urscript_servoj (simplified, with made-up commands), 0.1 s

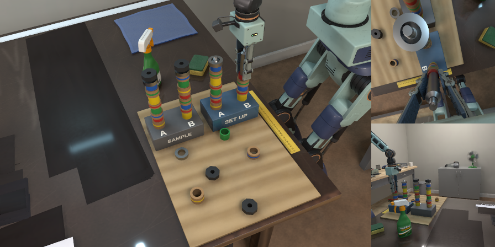R joints 14 23 33 118 -17 44 24, 432 103 188, 0 1 -100, 9 -100 -1, 31. Torso joints 381. Camera 767 851 834, -12 -67 -74, -96 26 -8
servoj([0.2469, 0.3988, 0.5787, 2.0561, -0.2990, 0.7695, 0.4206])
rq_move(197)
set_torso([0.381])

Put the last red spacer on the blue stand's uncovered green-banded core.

servoj([0.2401, 0.4029, 0.5743, 2.0584, -0.3055, 0.7637, 0.4278])
rq_move(205)
